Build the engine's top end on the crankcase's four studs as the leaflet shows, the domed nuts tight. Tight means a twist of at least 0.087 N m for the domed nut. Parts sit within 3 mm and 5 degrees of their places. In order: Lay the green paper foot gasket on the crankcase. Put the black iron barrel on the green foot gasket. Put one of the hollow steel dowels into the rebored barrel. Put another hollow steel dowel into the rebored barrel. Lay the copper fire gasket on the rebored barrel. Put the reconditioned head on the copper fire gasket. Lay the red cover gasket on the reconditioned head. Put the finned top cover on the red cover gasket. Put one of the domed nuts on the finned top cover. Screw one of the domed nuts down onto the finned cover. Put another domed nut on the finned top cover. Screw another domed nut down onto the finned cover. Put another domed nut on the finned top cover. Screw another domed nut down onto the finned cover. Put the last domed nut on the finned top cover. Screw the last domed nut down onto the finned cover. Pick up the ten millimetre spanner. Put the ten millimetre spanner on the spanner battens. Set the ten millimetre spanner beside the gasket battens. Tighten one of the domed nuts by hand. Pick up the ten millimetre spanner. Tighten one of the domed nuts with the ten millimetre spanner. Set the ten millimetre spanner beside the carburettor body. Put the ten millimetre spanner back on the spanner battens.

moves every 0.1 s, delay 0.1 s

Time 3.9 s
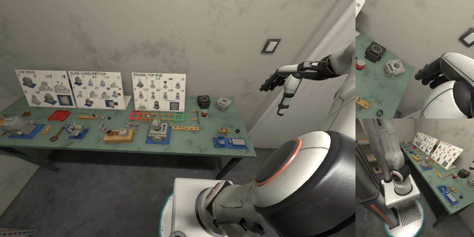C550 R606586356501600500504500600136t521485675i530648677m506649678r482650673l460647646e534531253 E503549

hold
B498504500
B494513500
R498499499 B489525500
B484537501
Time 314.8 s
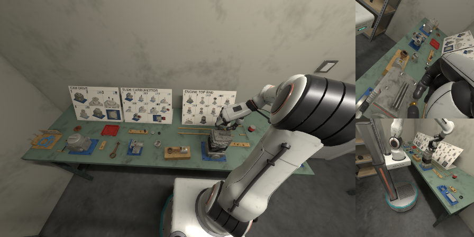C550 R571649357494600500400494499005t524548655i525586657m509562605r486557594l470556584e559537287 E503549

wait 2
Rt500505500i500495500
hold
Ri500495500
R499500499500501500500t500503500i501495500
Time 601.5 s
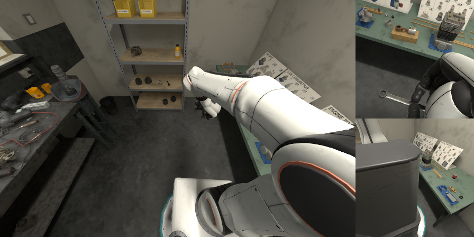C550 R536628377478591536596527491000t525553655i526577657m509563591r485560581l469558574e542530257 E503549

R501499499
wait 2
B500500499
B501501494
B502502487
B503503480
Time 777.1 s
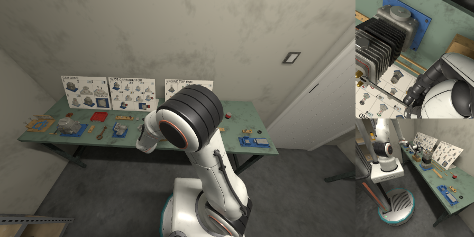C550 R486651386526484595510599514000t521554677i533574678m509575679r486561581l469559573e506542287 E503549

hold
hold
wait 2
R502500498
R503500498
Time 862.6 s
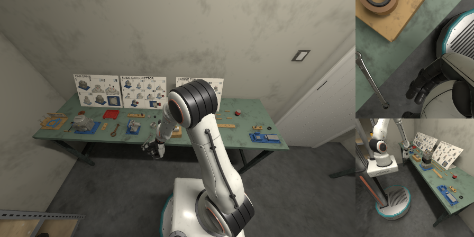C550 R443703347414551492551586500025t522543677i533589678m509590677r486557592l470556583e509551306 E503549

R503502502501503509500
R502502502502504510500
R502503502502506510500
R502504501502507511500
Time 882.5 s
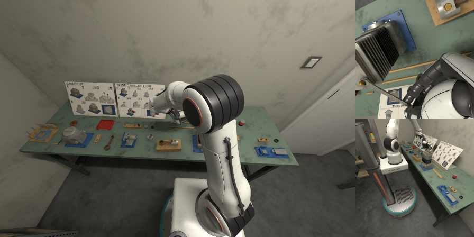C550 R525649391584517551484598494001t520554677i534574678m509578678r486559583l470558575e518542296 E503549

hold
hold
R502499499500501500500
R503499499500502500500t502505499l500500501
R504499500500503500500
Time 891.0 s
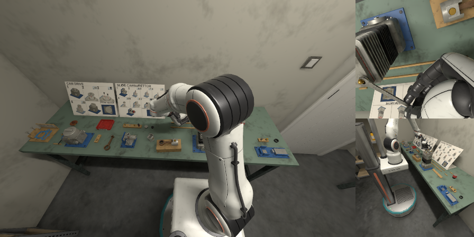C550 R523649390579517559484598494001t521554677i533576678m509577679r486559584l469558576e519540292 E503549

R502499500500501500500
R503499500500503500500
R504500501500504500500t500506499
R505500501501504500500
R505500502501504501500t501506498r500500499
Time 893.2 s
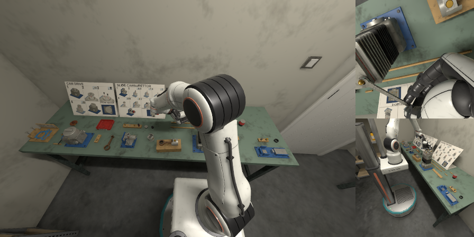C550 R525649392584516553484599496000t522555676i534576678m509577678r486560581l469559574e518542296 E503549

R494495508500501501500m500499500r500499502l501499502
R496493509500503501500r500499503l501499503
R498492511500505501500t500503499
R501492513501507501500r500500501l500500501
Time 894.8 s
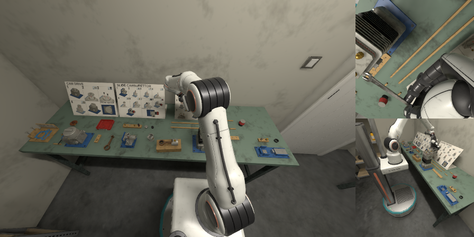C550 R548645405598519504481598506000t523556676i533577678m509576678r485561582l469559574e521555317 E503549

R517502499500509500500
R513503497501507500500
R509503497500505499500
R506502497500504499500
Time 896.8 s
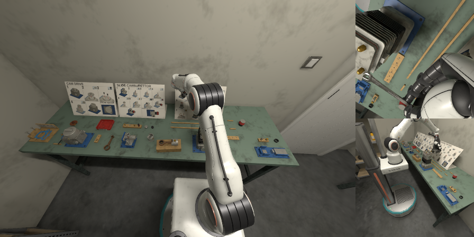C550 R556647403598513484486599498000t522556676i533577678m508576678r486561581l469559573e524565327 E503549

hold
hold
R501500497500500499500
R502501496
R501501495500500499500
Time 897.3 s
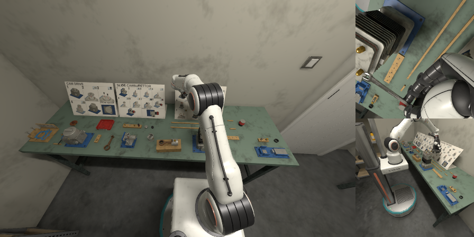C550 R556648403598512484487599498000t522556676i533577678m508576678r486561581l469559573e523566327 E503549

R501499496
R501499496
R501499496t497506498
hold
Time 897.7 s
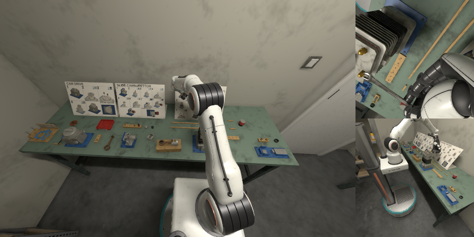C550 R557648401598511484488599498000t522556676i533577678m508576678r486561581l469559573e523565327 E503549

hold
hold
R501500498
R501501496
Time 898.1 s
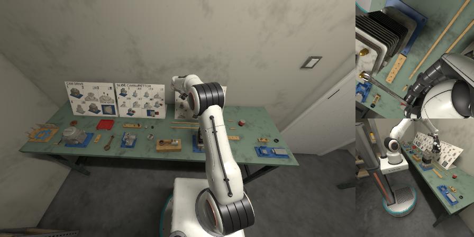C550 R557648401598511484488599498000t522556676i533577678m508576678r486561581l469559573e523564326 E503549

R502500496
R501499496
R501499496
R501499496
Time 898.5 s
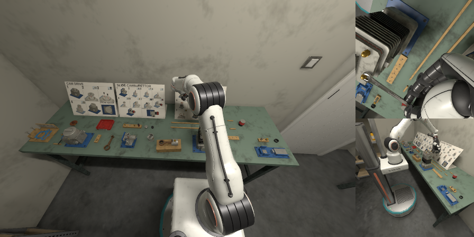C550 R557649399598511484488599498000t522556676i533577678m508576678r486561581l469559573e523564326 E503549

R501499497
hold
hold
R501500498
R502500498500501500500
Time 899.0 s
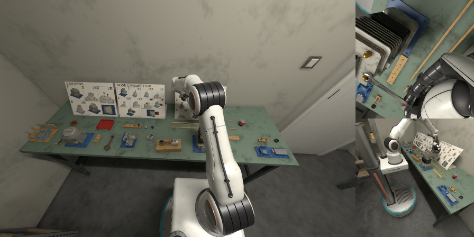C550 R557649399598511484488599498000t522556676i533577678m508576678r486561581l469559573e523563325 E503549

R503499498500502500500
R503499499500502500500
R503499499500503500500
R504499499500503500500
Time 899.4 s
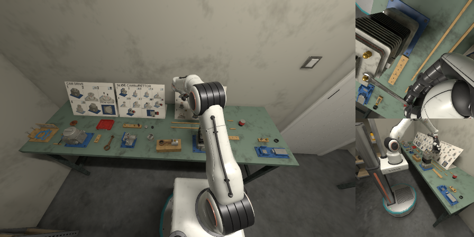C550 R558649398598511482488599498000t522556676i533577678m508576678r486561581l469559573e524564326 E503549

R504499499500503500500
R504499499500502500500
R503499499500502500500
R503499499500502500500
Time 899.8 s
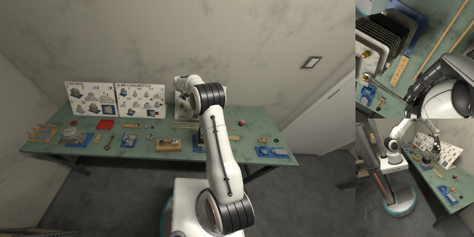C550 R559649398597511478488599498000t522556676i533577678m508576678r486561581l469559573e525565327 E503549

hold
hold
hold
R499499498500498500500
R497499499500495500500
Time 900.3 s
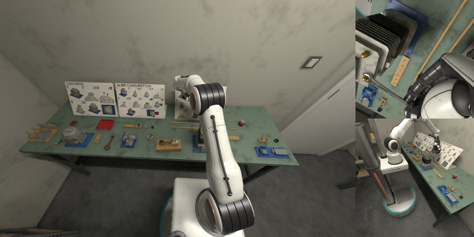C550 R559649398597511477488599498000t522556676i533577678m508576678r486561581l469559573e525566328 E503549

R496499500500495500500
R496499502500496500500
R498499505
R500497507
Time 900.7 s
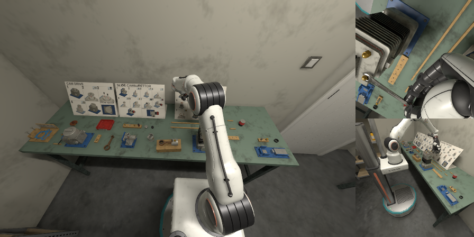C550 R557649399598511483488599498000t522556676i533577678m508576678r486561581l469559573e524564326 E503549

R502494509
R505490511501501500500
R513485510501503500500
R521481508501506500500
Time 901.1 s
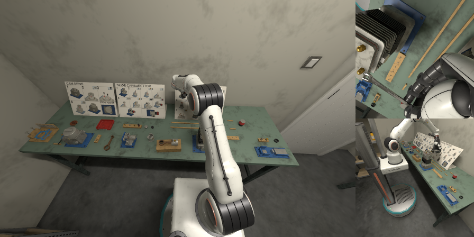C550 R558647404598511483488599498000t522556676i533577678m508576678r486561581l469559573e524566328 E503549

R529481505502510500500
R533485500503514501500
R536491494503518503500
R537497489503521505500
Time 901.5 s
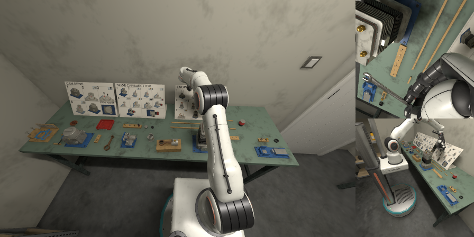C550 R568640405594513469487599503000t522556676i533577678m508576678r486561581l469559573e530569331 E503549

R538502486504523505500
R537503485504523505500
R536503485504523505500
R535504486504523505500
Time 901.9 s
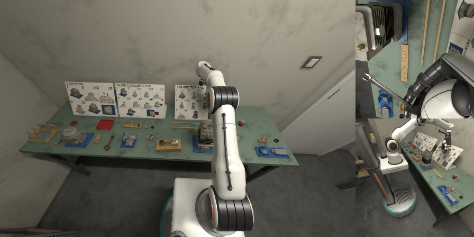C550 R583640399578523441482597513000t522556676i533577678m508576678r486561581l469559573e542573335 E503549

R533507487504523504500
R530510488504524503500
R527512489504524502500
R526514490504523502500
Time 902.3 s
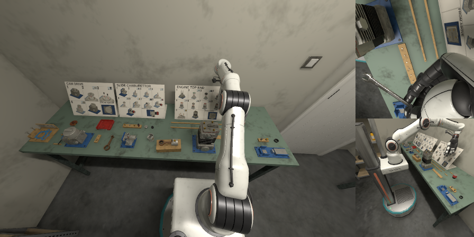C550 R596644393551532420482595526000t522556676i533577678m508576678r486561580l469559573e556580337 E503549

R524515490505523501500
R522516490505524501500
R521516491504524501500
R520517492504523500500
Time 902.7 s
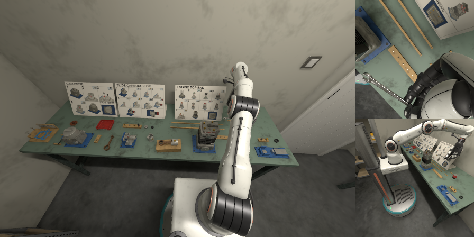C550 R604651388518539410491592537000t522555676i533577678m508576678r486561580l469559573e568588337 E503549

R518517493504523500500
R517517494504524499500
R516517496504524499500
R515516497504524499500
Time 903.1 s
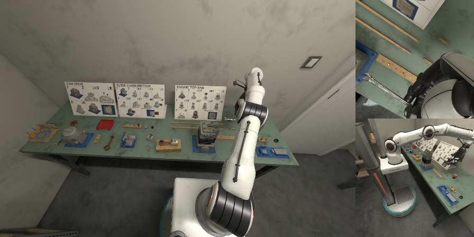C550 R611659386485543411505590543000t522555676i533577678m508576678r486561581l469559573e579594335 E503549

R513516497504523499500
R512516498503523498500
R511516499503523497500
R511516500503523497500
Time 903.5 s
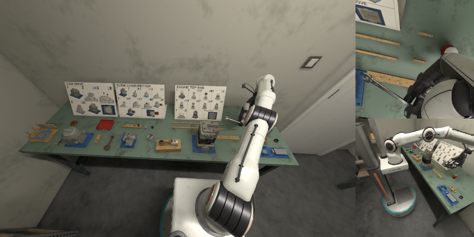C550 R615667386456547424522588542000t522555676i533577678m508576678r486561581l469559573e587596331 E503549

R510515500504524497500
R509516500504524497500
R508516500503524497500
R507516500503525497500
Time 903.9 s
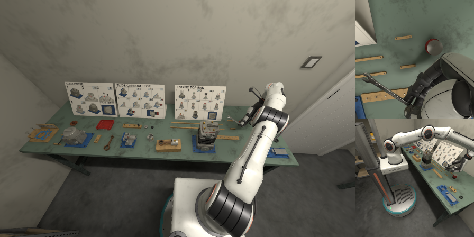C550 R619675387434551445538586534000t522555676i533577678m508576678r486561580l469559573e592592326 E503549

R506516501503525496500
R505515501502524496500
R505515501502523496500
R504514502502523496500
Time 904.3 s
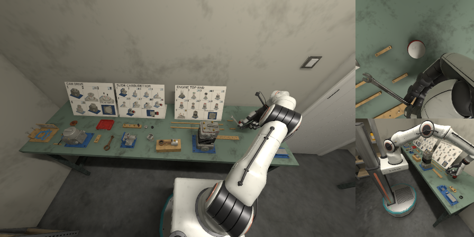C550 R621683390420554474551584520000t522555676i533577678m508576678r486561580l469559573e594585321 E503549

R503513501502520496500
R502510500501516497500
R501507500501512498500
R500504500501508498500
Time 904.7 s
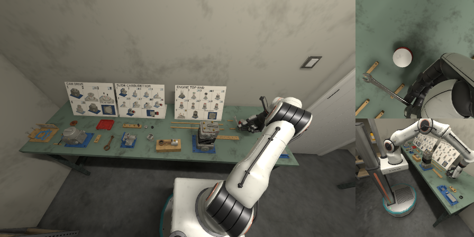C550 R623689392418557499557582505000t522555676i533577678m508576678r486561580l469559573e594579317 E503549

R499502500500504498500
hold
hold
hold
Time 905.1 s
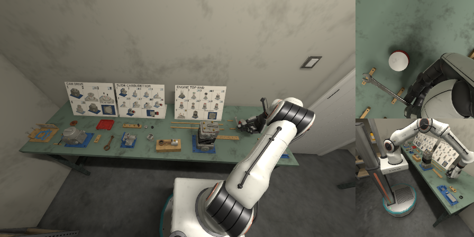C550 R623690393419559505559581501000t522555676i533577678m508576678r486561580l469559573e594577316 E503549

R499498499501500500500
R499499499
R499501499500500497500
R498503499500500494500
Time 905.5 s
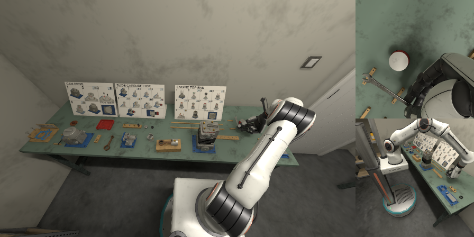C550 R623691393419559506559581501000t522555676i533577678m508576678r486561580l469559573e594577316 E503549

R497503499500500491500
R497504499500500488500
R497506499500501485500
R495507499499501483500
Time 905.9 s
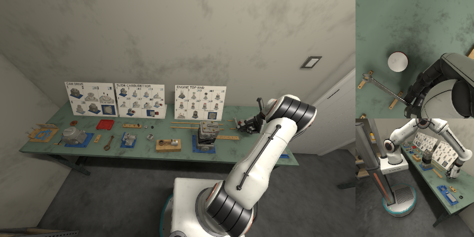C550 R623693393429570506570571501000t522555676i533577678m508577678r486561580l469559573e590572316 E503549

R495508499499500481500
R495507499499500481500
R495507499499500482500
R495506500500500483500
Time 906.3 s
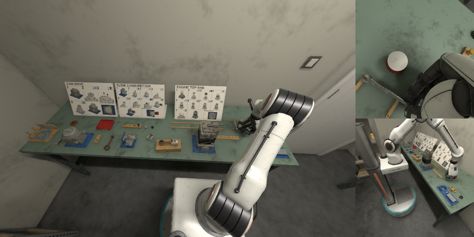C550 R623698393449586506586551500000t522555676i533577678m508577678r486561580l469559573e581564316 E503549

R495504500500500485500
R496503499500500487500
R497502500499500491500
R498502500499501494500
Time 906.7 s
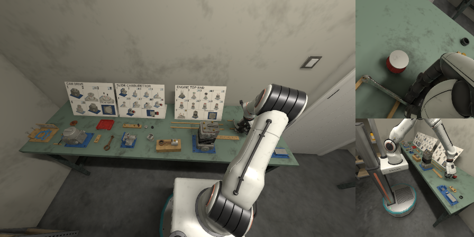C550 R622701393468594506595532500000t522555676i533576678m508577678r486561580l469559573e574560316 E503549

hold
R499500498500500499500
hold
hold
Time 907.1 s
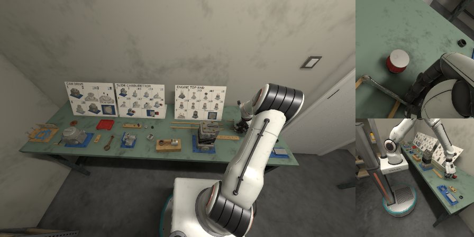C550 R622701393471596506596529500000t521555676i533576678m508577678r486561580l469559573e573560317 E503549

hold
hold
hold
R499499500
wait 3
R500499499501501500500
R501499500
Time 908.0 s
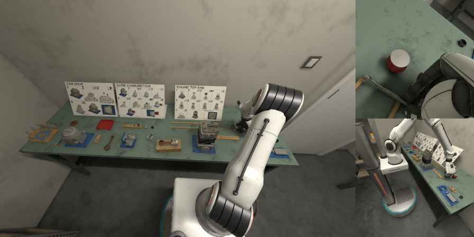C550 R622701393471596506596529500000t521555676i533576678m508577678r486561580l469559573e573560317 E503549

R501499500501502500500
R501499500
R501500499
R500501499
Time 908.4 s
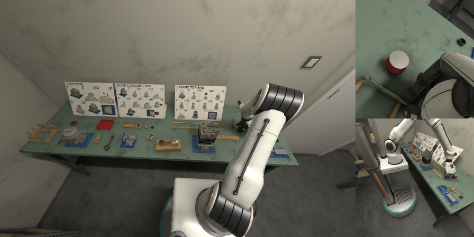C550 R622701393471595507596529498000t521555676i533576678m508577678r486561580l469559573e573561317 E503549

hold
hold
R500501499t500504499i500499500m500498499
Rt500501500i500500501m500499500
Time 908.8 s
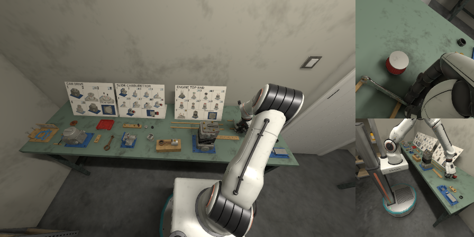C550 R623702393471596508596529498000t521555676i533576678m508577678r486561580l469559573e573561318 E503549

Rt500499500i500502500m500501500
Rt500499500i500503500m500502500
Rt500499499i500505500m500503500
Rt500498499i500505500m500504500
